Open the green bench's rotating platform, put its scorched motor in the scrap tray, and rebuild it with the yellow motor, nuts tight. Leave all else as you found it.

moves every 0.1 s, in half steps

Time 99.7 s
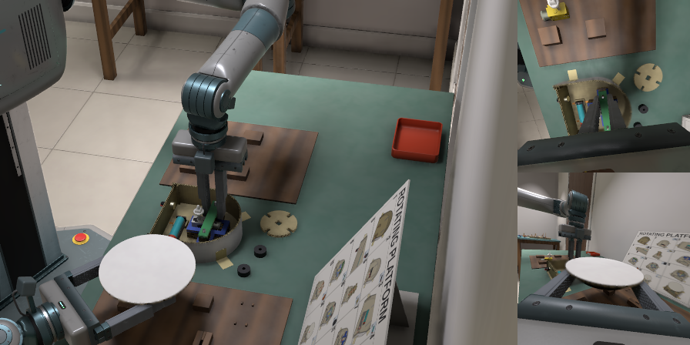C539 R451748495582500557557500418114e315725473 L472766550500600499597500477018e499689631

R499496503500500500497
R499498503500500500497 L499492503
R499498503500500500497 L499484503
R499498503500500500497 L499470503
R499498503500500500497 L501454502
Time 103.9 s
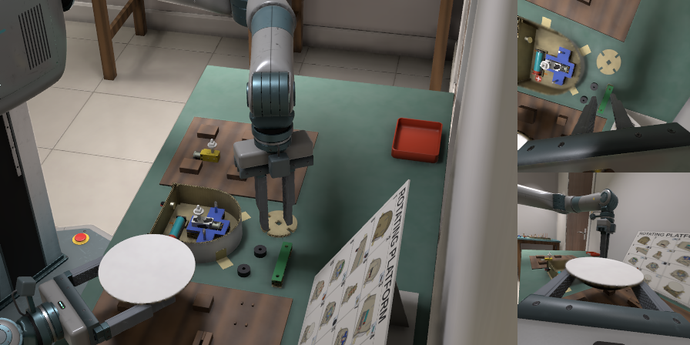C539 R451748495582500557557500418114e315724473 L500753530503600494594499533033e494684620

R499496503500500500497 L405482543491404496500e516470537
R499498503500500500497 L399488549491404496500
R501498502500500500497 L396492551493402495500
R501498502500500500497 L397500553494404494500
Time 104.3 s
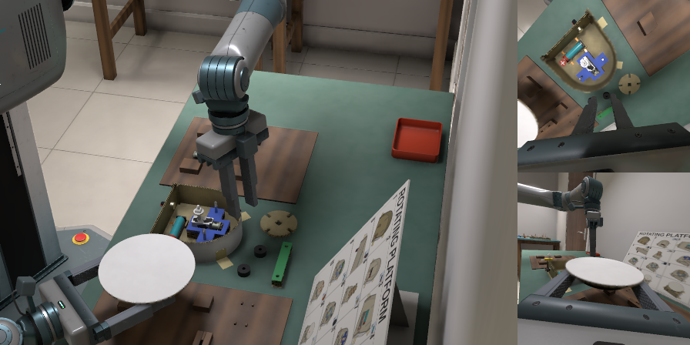C539 R451748495582500557557500418114e315724473 L485750537510599492564500577033e496679626

R499498503500500500497 L402508550496408493500
R499498503500500500497 L426516539497430495500
R499498503500500500497 L453518526498456496500
R499498503497500499497 L478512514499478498500
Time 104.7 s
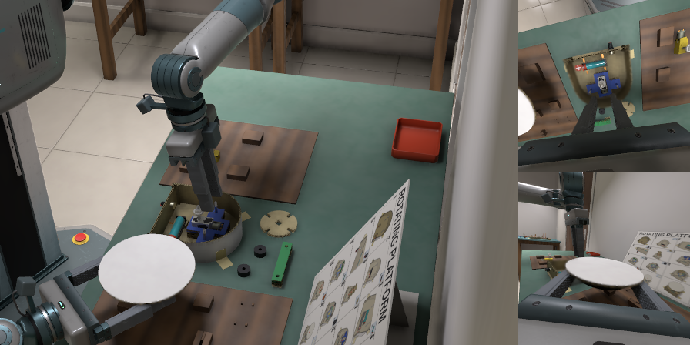C539 R451748495582500557557500418114e316724473 L472752543517598495527500596033e495677624

R501498502497500499497
R499496503500500500497 L497502504
R499496503500500500497
R499496503500500500497
R499498503500500500497
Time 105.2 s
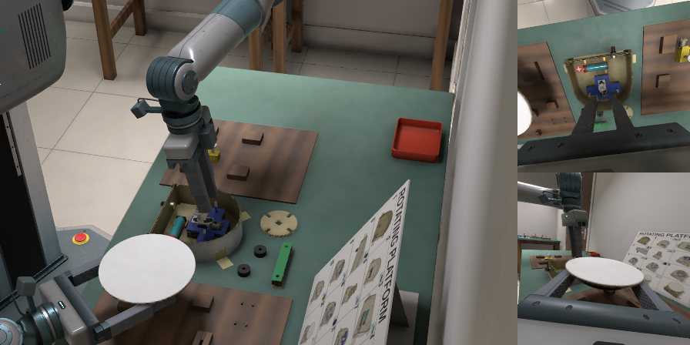C539 R451748495582500557557500418114e315724473 L471753543517598496523500597033e495678623

R499498503500500500497
R499498503500500500497
R499498503500500500497
R499498503500500500497
R499498503500500500497 L499500503
R499496503500500500497 L499508503
R499496503500500500497 L502522504
R499496503500500500497 L502540504
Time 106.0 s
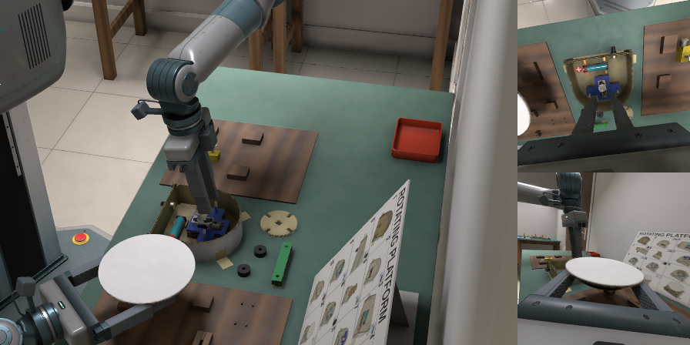C539 R451748495582500557557500418114e315724473 L471755543517598496523500597033e495679623

R501498502500500500497 L502554504
R502498504500500500497 L501556502
R500498504500500500497 L498548501
R499498503500500500497 L498532501
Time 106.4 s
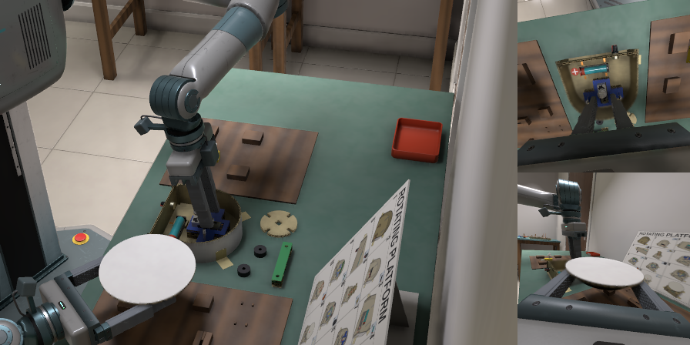C539 R451748495582500557557500418114e316724473 L471764543517598496523500597033e495684623

R499498503499500498497 L499516503
R499496503499500498497 L499506503
hold
R499498503498500501497
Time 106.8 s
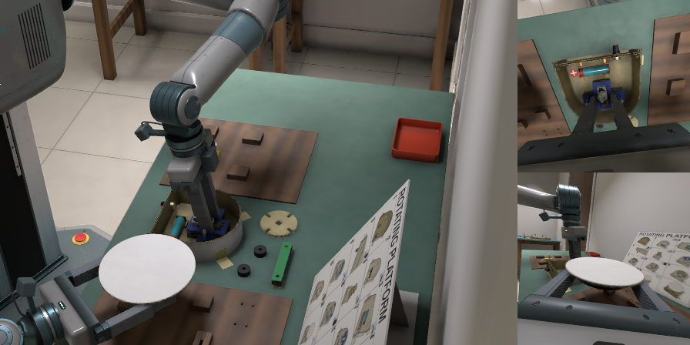C539 R451748495582499557557500418114e316724473 L471766543517598496523500597033e495686622

R499498503498500501497 L499498503500500500467
R499498503500500500497
R499498503500500500497
R499498503500500500497
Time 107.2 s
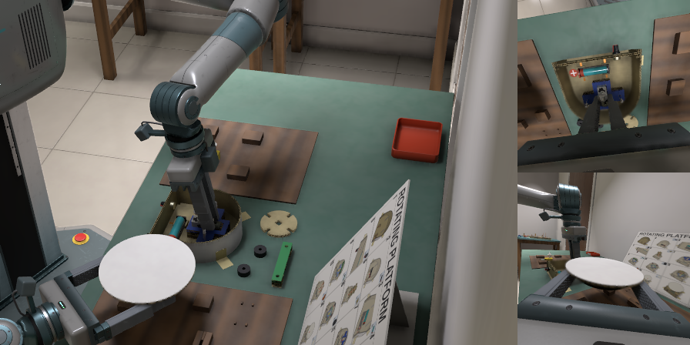C539 R451748495582500557557500418114e316724473 L471766544517598496523500597018e495686622

R499496503500500500497
R499496503500500500497
R499496503500500500497
R499498503500500500497
R499498503500500500497
R499498503500500500497
R499498503500500500497
R499498503500500500497
R499498503500500500497 L499494503
R499496503500500500497 L499486503
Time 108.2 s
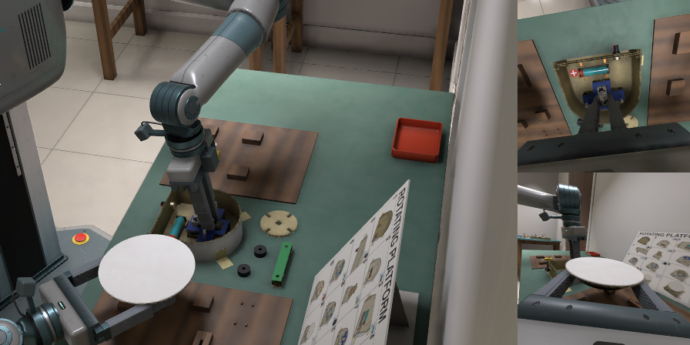C539 R451748495582500557557500418114e315724473 L471766543517598496523500597018e495686622

R499496503500500500497 L499466503
R499496503500500500497 L502446504
R499498503498500501497 L514430513
R499498503498500501497 L531424524
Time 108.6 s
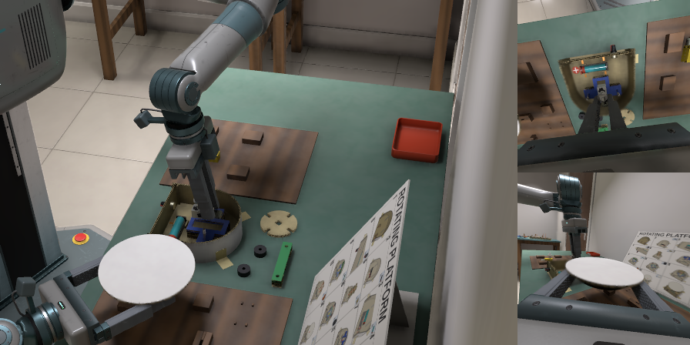C539 R451748495582500557557500418114e315724473 L472758544517598496523500597018e495682623

R500498504500500500497 L562440546e522462561
R500496504500500500497 L591462566
R502496504500500500497 L616482582499500498500
R501496502499500498497 L629492589
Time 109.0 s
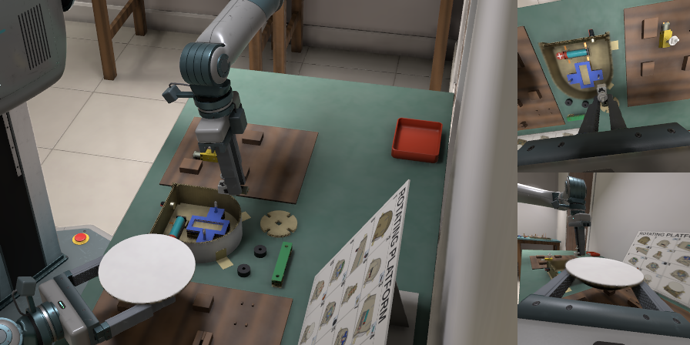C539 R451748495582500557557500418114e315724473 L486751554517598495523500597018e500677636

R499498503499500498497 L633496591500500496500
L634498593
R499498503500500500497 L634498593500500496500
R499498503500500500497 L634498593e515506601
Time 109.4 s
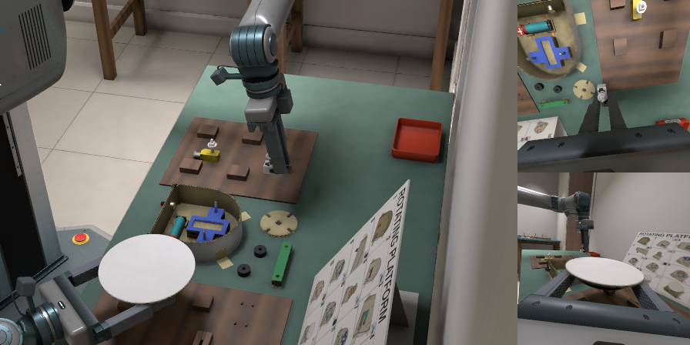C539 R451748495582500557557500418114e315724473 L508751569519598495523500597018e505678654

R499498503500500500497 L635498592
R499498503500500500497 L634498593500500496500
R499498503500500500497 L635500595
R499498503500500500497 L635500595
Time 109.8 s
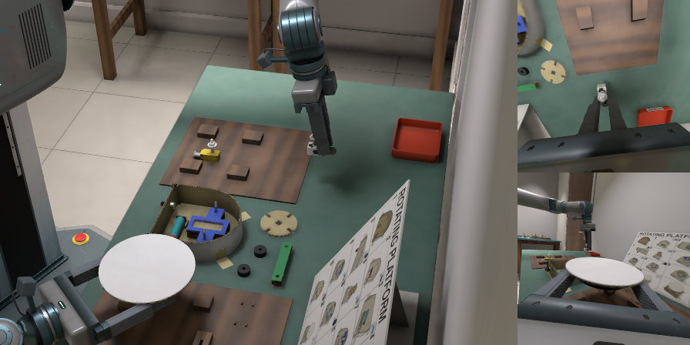C539 R451748495582500557557500418114e315724473 L530751583520598495523500597018e506680670

R499498503500500500497 L635498595498500496500
R499496503500500500497 L634498593e499510556
R498496501500500500497 L634498593500500496500e497508545
R498498501500500500497 L633498591500500496500e499506530
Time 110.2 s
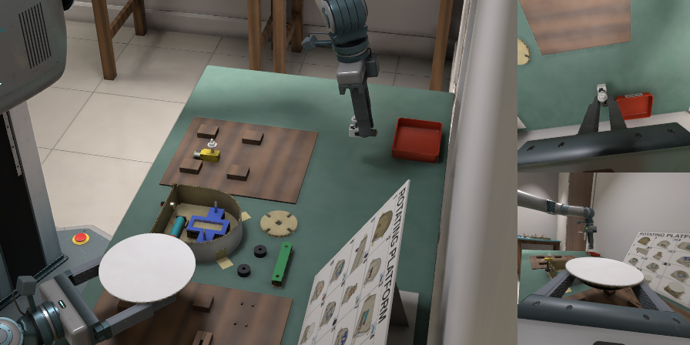C539 R451748495582500557557500418114e315724473 L552751598521598494523500597018e506681680

R498500501500500500497 L633500591
R500498500500500500497 L629502589500500496500
R499498503500500500497 L612514578
R498498501500500500497 L587530562500498496500
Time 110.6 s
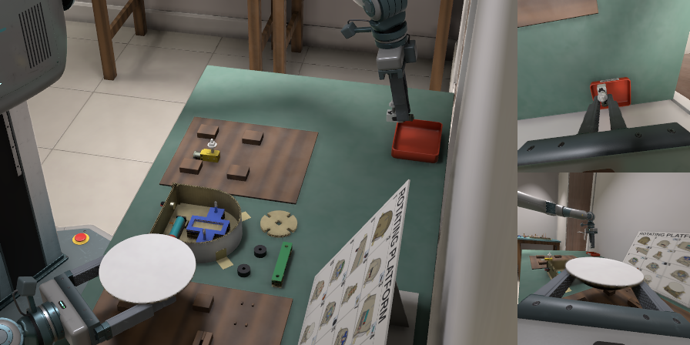C539 R451748495582500557557500418114e316724473 L572753612522597494524500597018e505683684

R498498501500500500497 L553536537
R498498501500500500497 L526534518
R498498501500500500497 L508522507
R498496501500500500497
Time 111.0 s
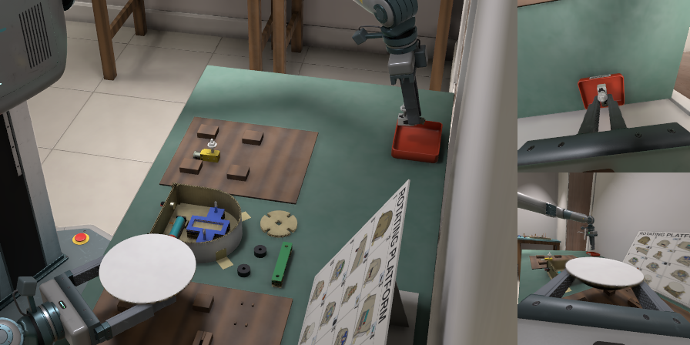C539 R451748495582500557557500418114e315724473 L577758615523597495523500597018e506686684

R498496501500500500497
R498496501500500500497
R498498501499500498497
R498498501499500498497
R498498501500500500497
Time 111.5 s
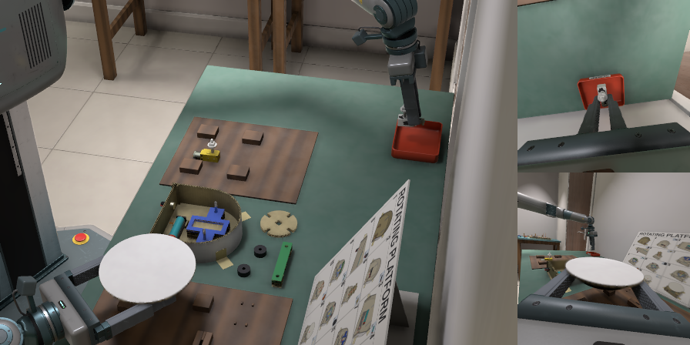C539 R451748495582500557557500418114e315724473 L577759615523597495523500597018e506687684

R498498501500500500497
R498498501500500500497
R498498501500500500497
R499498503500500500497
R499498503500500500497
R499498503500500500497 L497498499
R498498501500500500497
R498498501500500500497
R498498501500500500497
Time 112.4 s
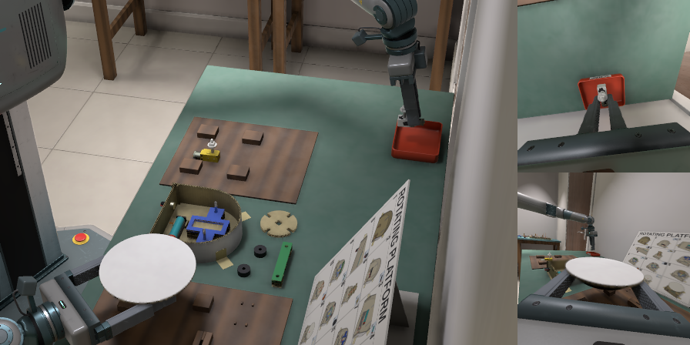C539 R451748495582500557557500418114e316724473 L577759615523597495523500597018e506687684

R498498501500500500497
R498498501500500500497
R498498501500500500497
R498498501499500498497 L498500501
R498498501499500498497 L503506501
R498498501500500500497 L508520498501502502500
R498496501500500500497 L512538498
R498498501500500500497 L514550497499500503500
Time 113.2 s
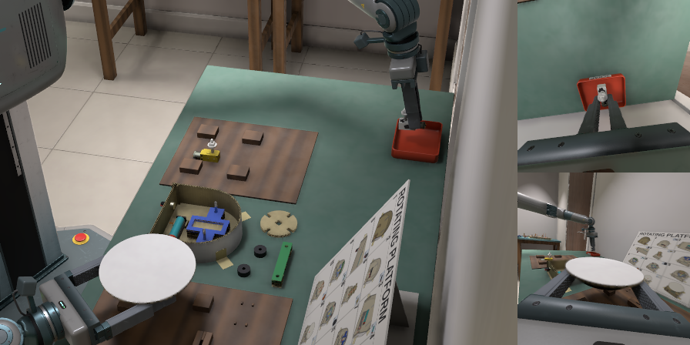C539 R451748495582500557557500418114e316724473 L578762615522597495523500597018e506688682

R498498501500500500497 L511550499
R498498501500500500497 L504542500
R499496503500500500497 L500526500
R498496501500500500497 L498514501
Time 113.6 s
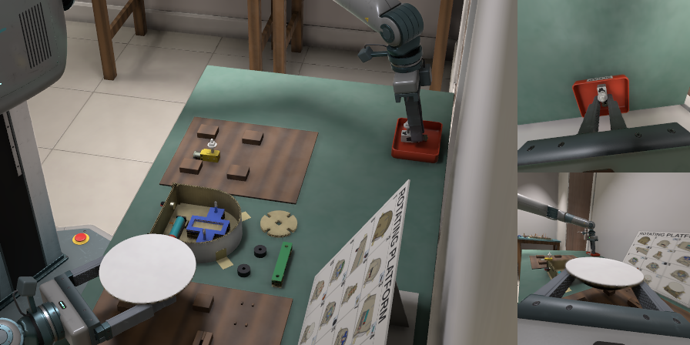C539 R451748495582500557557500418114e316724473 L580769614522597494523501597018e506692680

R498498501500500500497
R498498501500500500497 L498500501500500500515
R498498501500500500497
R499498503500500500497 L498498501
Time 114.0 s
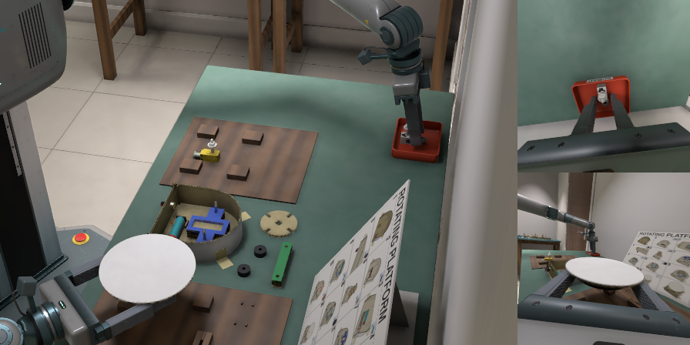C539 R451748495582500557557500418114e316724473 L580770614522597494523501597033e506693680

R499498503500500500497
R498498501500500500497
R498498501499500498497
R498498501499500498497
R498498501500500500497
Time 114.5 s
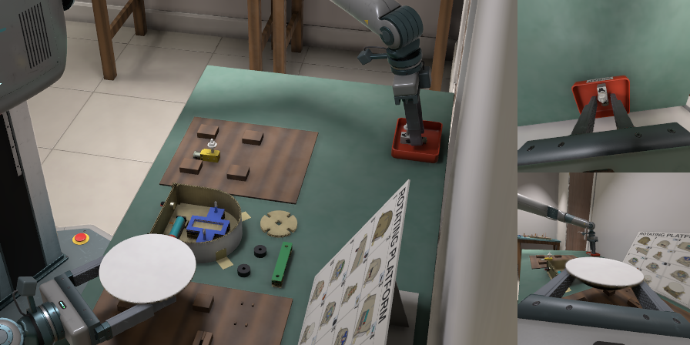C539 R451748495582500557557500418114e316724474 L580770614522597494523501597033e506693680

R498498501500500500497
R498498501500500500497
R498498501500500500497
R498498501500500500497 L498488501
R499496503500500500497 L498474501
R499496503500500500497 L496446502
R496496502500500500497 L492420502501502502500
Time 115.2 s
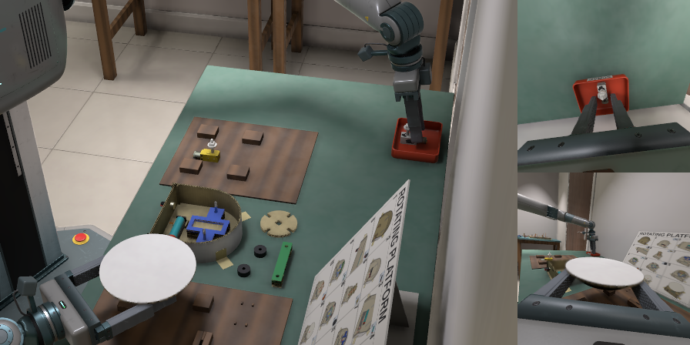C539 R451748495582500557557500418114e316724473 L580767614522597494523500597033e506691680

R496498502500500500497 L470412499502502504500
R498498501500500500497 L441420496503502505500e496456518
R498498501500500500497 L398446493502502508500e493464541
R498498501500500500497 L364470490502502508500
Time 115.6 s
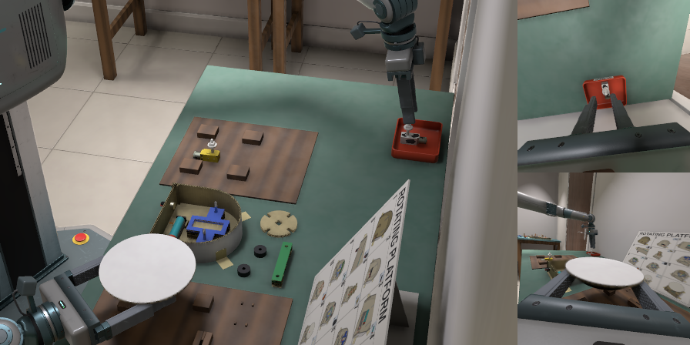C539 R451748495582500557557500418114e315724473 L572754614520598495524500597033e505684684

R498498501500502500497 L340488488501504511500
R498498501500502500497 L329496489503504510500
R499498503500500500497 L324500488501504511500
R499498503499500498497 L323500486503504510500
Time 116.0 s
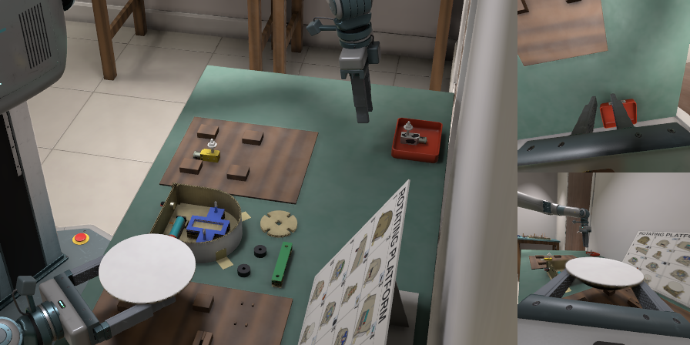C539 R451748495582500557557500418114e315724474 L546753611516599496526500597033e504682693

L323500486502504512500e496492514
L323498486502504512500
R498498501500500500500 L323498486502504512500
R498498501500500500497 L324500488504502511500
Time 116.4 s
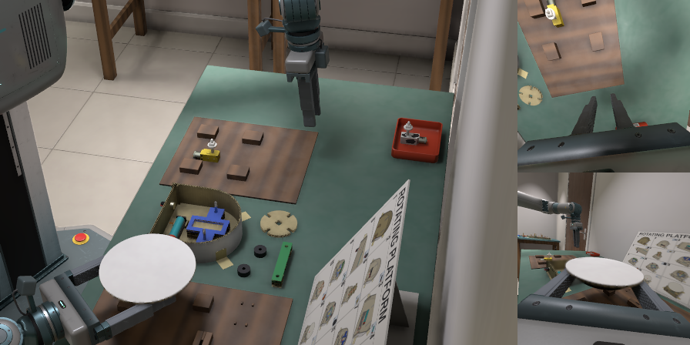C539 R451748495582500557557500418114e315725474 L518753608511599497528500596033e503681696

L324500488504502511500
R498498501500500500497 L323500486504504511500e509494458
R498498501500500500497 L323500486502504512500e508490445
R498498501500500500497 L326500487502504512500e509488433
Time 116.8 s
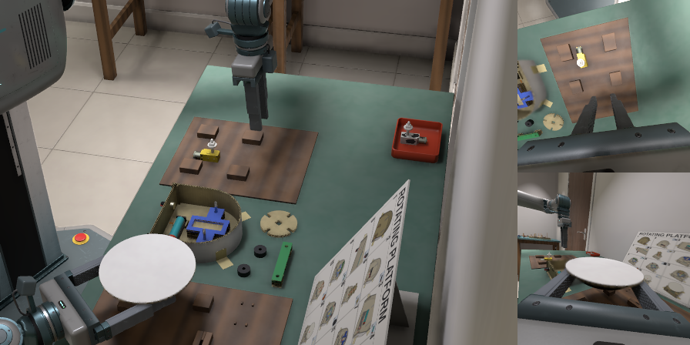C539 R451748495582500557557500418114e315725474 L491753606506600498530500595033e504680690

R498498501500500500497 L340506488503502510500
R499498503500500500497 L360514491503502510500
R499498503500500500497 L400520493
R499498503500500500497 L441520496
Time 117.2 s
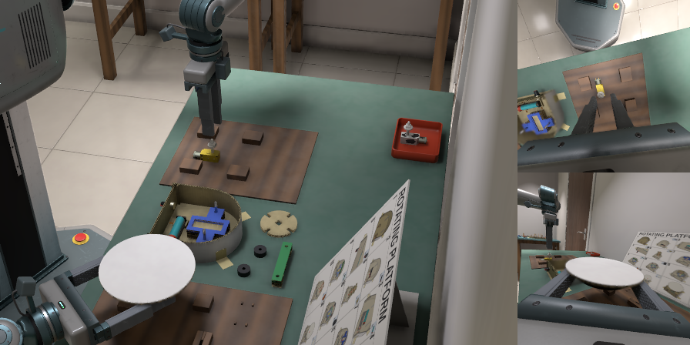C539 R451748495582500557557500418114e315725474 L468754604501600500531500595033e505679679

R499496503500500500497 L472514499
R499496503500500500497
R499496503500500500497
R499496503500500500497 L498500501
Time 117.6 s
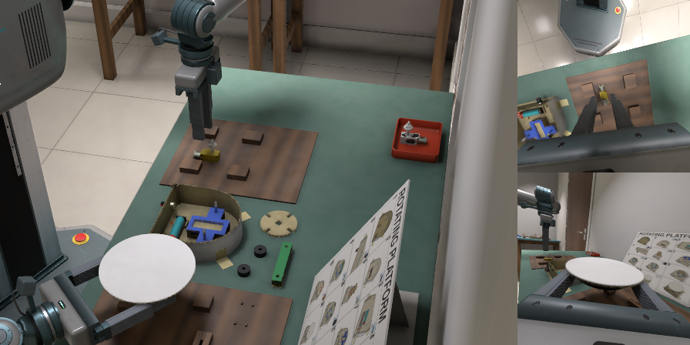C539 R451748495582500557557500418114e315725474 L464756604500600500531500595033e506680677

R498498501500500500497 L498500501
R498498501500500500497
R499498503500500500497
R499498503500500500497
R499498503500500500497
R499498503500500500497
R499498503498500501497
R499498503498500501497
R499496503499500498497
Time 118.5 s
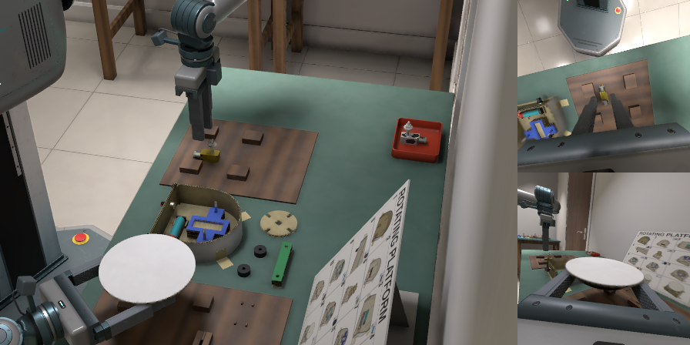C539 R451748495582500557557500418114e315724474 L464756604500600500531500595033e506680677

R498496501499500498497 L501500502
R500498500500500500497
R500498500500500500497
R499498503500500500497 L499498503
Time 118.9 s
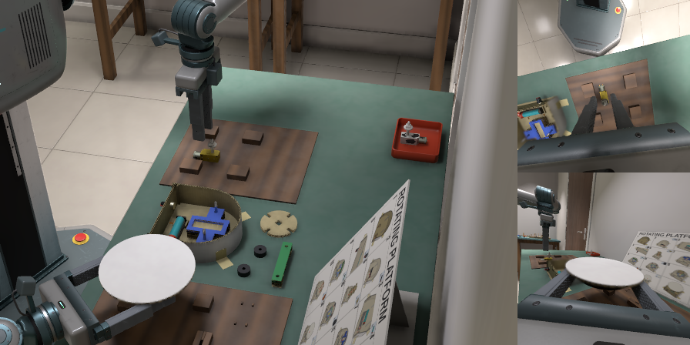C539 R451748495582500557557500418114e315724474 L465757603500600500531500595033e506680677

R499498503500500500497
R499498503500500500497
R499498503500500500497
R499496503500500500497
R499496503500500500497
R499496503500500500497
R498498501500500500497
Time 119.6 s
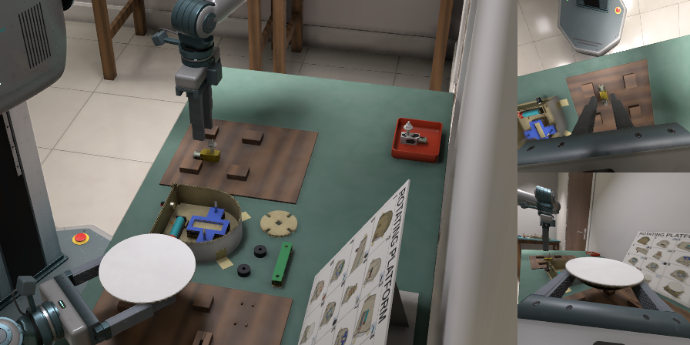C539 R451748495582500557557500418114e315724474 L464756604500600500531500595033e506680677

R499498503500500500497
R498498501500500500497
R499498503500500500497
R499498503500500500497
R499498503500500500497
R499498503500500500497
R499498503499500498497
R499498503499500498497
R498496501500500500497
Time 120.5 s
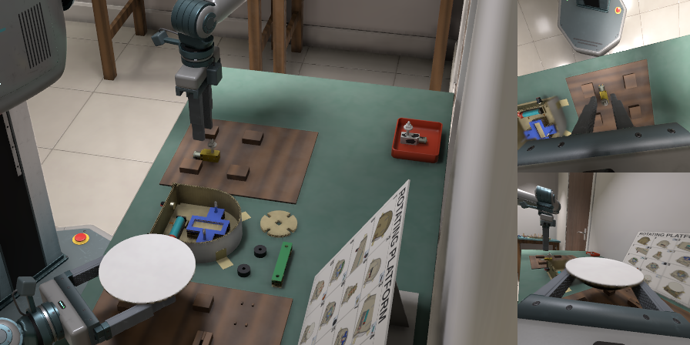C539 R451748495582500557557500418114e315725474 L464756604500600500531500595033e506680677

R498496501500500500497
R498496501500500500497
R499498503500500500497
R499498503500500500497
R499498503500500500497 L499504503500496500500
R499498503500500500497 L498510501500492500500
